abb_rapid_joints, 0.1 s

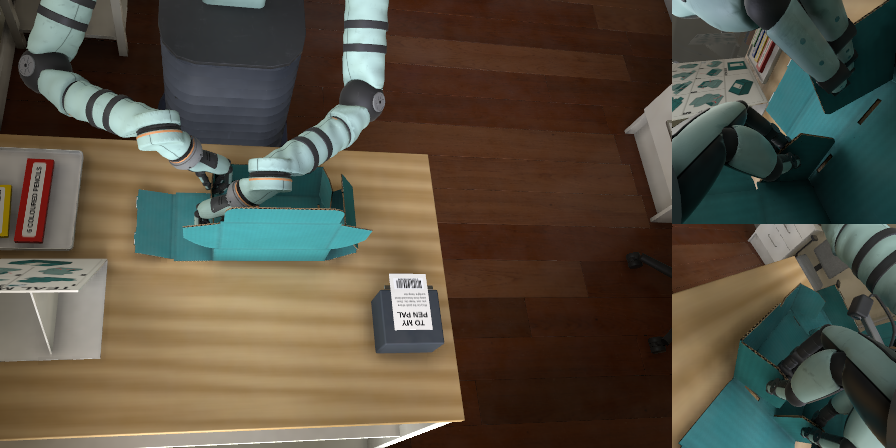R joints 47 32 -36 105 92 -89 -10, 464 -41 72, 14 0 -99, -1 100 0, 0, tips 12 30 104, 15 43 105, 2 42 106. L joints 58 15 -36 76 79 -79 -26, 559 -43 55, 27 0 -96, -1 100 0, 0, tips 12 -32 104, 17 -42 105, 1 -42 105. Torso joints 208. Base. Camera 1066 -64 1221, -40 21 -89, 7 98 19
T_ROB_R: MoveAbsJ [47.2,32.4,-36.3,104.5,92.2,-89.5,-10.3], vmax, fine, tool0;
T_ROB_R: g_MoveTo 0.0;
T_ROB_R: Set_thumb [12.0,30.5,104.0];
T_ROB_R: Set_index [15.0,42.9,105.1];
T_ROB_R: Set_middle [2.4,42.1,105.5];
T_ROB_L: MoveAbsJ [58.1,15.0,-36.4,75.9,78.8,-79.4,-25.7], vmax, fine, tool0;
T_ROB_L: g_MoveTo 0.0;
T_ROB_L: Set_thumb [12.1,-32.3,103.7];
T_ROB_L: Set_index [16.9,-41.8,105.3];
T_ROB_L: Set_middle [1.3,-41.7,105.1];
Set_torso [208.2];
Set_base [0.0,0.0,0.0];

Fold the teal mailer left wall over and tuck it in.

T_ROB_R: MoveAbsJ [47.3,32.5,-36.3,104.7,92.3,-89.6,-10.0], vmax, fine, tool0;
T_ROB_R: g_MoveTo 1.4;
T_ROB_R: Set_thumb [12.1,29.5,103.1];
T_ROB_R: Set_index [16.0,44.9,104.1];
T_ROB_R: Set_middle [2.4,44.1,104.5];
T_ROB_L: MoveAbsJ [58.0,14.8,-36.4,75.2,78.9,-79.2,-26.0], vmax, fine, tool0;
T_ROB_L: Set_thumb [17.1,-58.4,90.7];
T_ROB_L: Set_index [15.4,-23.4,95.9];
T_ROB_L: Set_middle [3.7,-32.8,101.0];
